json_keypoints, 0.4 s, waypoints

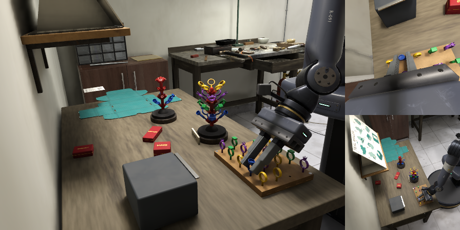R 563 195 843, 70 -7 -72, -9 -100 0, 21. Base. Camera 918 552 1151, -41 -84 -36, -89 46 -6
{"arm": {"points": [479.4, 202.4, 928.4, 564.8, 215.0, 842.5, 561.0, 174.1, 842.5]}, "base": [0.0, 0.0, 0.000]}

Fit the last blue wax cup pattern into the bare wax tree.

{"arm": {"points": [479.7, 200.4, 956.5, 564.7, 212.3, 870.2, 560.9, 172.3, 870.3]}}
